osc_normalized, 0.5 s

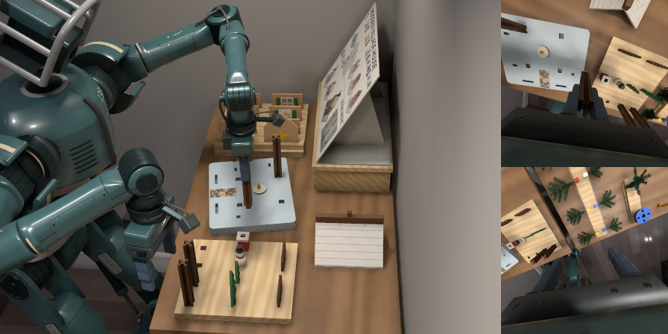R 424 -322 329, 0 0 -100, 0 -100 0, 84. L 422 136 193, 0 0 -100, 30 -96 0, 19. Base. Camera 903 -1099 1202, -28 75 -60, 95 31 -6

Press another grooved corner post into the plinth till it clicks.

[0.000, 0.000, 0.000, 0.000, 0.000, 0.000, -0.53, 0.255, 0.542, -0.118, -0.005, -0.009, 0.087, 0.99, 0.000, 0.000, 0.000]
